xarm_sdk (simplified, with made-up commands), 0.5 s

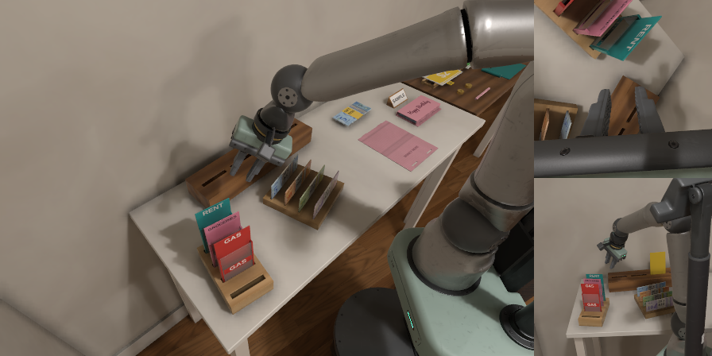R 510 -107 242, 44 -2 -90, 89 -9 44, 26. Base. Camera 464 369 726, -1 -69 -73, -100 2 -1
arm.set_servo_cartesian([509.9, -107.1, 241.9, 153.9, -1.0, 84.7])
arm.set_gripper_position(201)
base.move(0.0, 0.0, 0.0)

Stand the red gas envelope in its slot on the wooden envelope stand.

arm.set_servo_cartesian([509.6, -19.9, 221.2, 171.3, -25.8, 43.9])
